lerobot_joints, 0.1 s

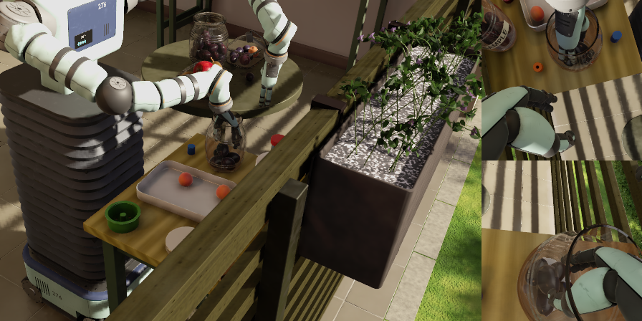R joints 76 12 -69 69 91 -88 51, 467 84 89, -31 -26 -91, 63 66 -40, 46, tips 15 41 101, 21 99 100, 3 100 104. L joints 100 50 -99 73 139 -101 14, 522 244 220, -42 60 -68, -36 58 73, 50, tips 13 -38 102, 19 -101 98, 3 -99 104. Torso joints 270. Base. Camera 1127 -1040 939, -37 73 -58, 86 50 8
{"right_j1.pos": 75.9, "right_j2.pos": 11.9, "right_j3.pos": -68.7, "right_j4.pos": 69.2, "right_j5.pos": 91.3, "right_j6.pos": -88.0, "right_j7.pos": 51.0, "right_grip.pos": 57, "right_thumb_x.pos": 14.5, "right_thumb_y.pos": 41.0, "right_thumb_z.pos": 101.4, "right_index_x.pos": 20.7, "right_index_y.pos": 99.5, "right_index_z.pos": 99.5, "right_middle_x.pos": 2.7, "right_middle_y.pos": 99.8, "right_middle_z.pos": 103.9, "left_j1.pos": 100.2, "left_j2.pos": 49.7, "left_j3.pos": -99.1, "left_j4.pos": 72.5, "left_j5.pos": 138.9, "left_j6.pos": -101.3, "left_j7.pos": 13.8, "left_grip.pos": 62, "left_thumb_x.pos": 13.5, "left_thumb_y.pos": -37.9, "left_thumb_z.pos": 102.3, "left_index_x.pos": 19.2, "left_index_y.pos": -101.4, "left_index_z.pos": 98.4, "left_middle_x.pos": 3.2, "left_middle_y.pos": -99.3, "left_middle_z.pos": 103.8, "t1.pos": 270.0, "forward.pos": 0.0, "left.pos": 0.0, "turn_left.pos": 0.0}

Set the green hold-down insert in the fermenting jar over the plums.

{"right_j1.pos": 76.0, "right_j2.pos": 12.1, "right_j3.pos": -68.7, "right_j4.pos": 69.5, "right_j5.pos": 91.5, "right_j6.pos": -88.2, "right_j7.pos": 51.2, "right_grip.pos": 56, "right_thumb_x.pos": 13.9, "right_thumb_y.pos": 40.8, "right_thumb_z.pos": 101.8, "right_index_x.pos": 20.1, "right_index_y.pos": 100.3, "right_index_z.pos": 98.6, "right_middle_x.pos": 3.7, "right_middle_y.pos": 99.8, "right_middle_z.pos": 103.8, "left_j1.pos": 100.2, "left_j2.pos": 49.7, "left_j3.pos": -99.1, "left_j4.pos": 72.5, "left_j5.pos": 138.9, "left_j6.pos": -101.3, "left_j7.pos": 13.8, "left_grip.pos": 62, "left_thumb_x.pos": 14.3, "left_thumb_y.pos": -38.5, "left_thumb_z.pos": 102.4, "left_index_x.pos": 19.2, "left_index_y.pos": -101.6, "left_index_z.pos": 98.5, "left_middle_x.pos": 3.2, "left_middle_y.pos": -99.4, "left_middle_z.pos": 103.8, "t1.pos": 270.0, "forward.pos": 0.1, "left.pos": -0.1, "turn_left.pos": 0.0}
